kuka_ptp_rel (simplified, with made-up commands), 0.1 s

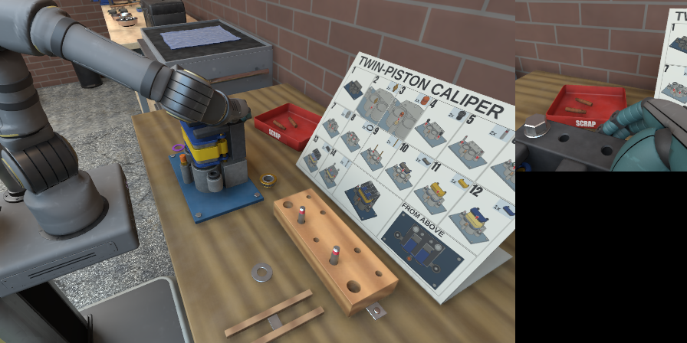R joints 65 3 29 114 58 65 -47, 438 -65 150, -1 68 -73, 100 -1 -2, 27, tips 8 19 104, 19 58 105, 5 59 105. Torso joints 455. Base. Camera 252 -620 457, 33 72 -62, 90 -44 -3

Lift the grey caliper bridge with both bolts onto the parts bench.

PTP_REL {A1 -0.14, A2 0.00, A3 -0.07, A4 -0.91, A5 -0.14, A6 0.90, A7 1.36}
GRIP(11.8)
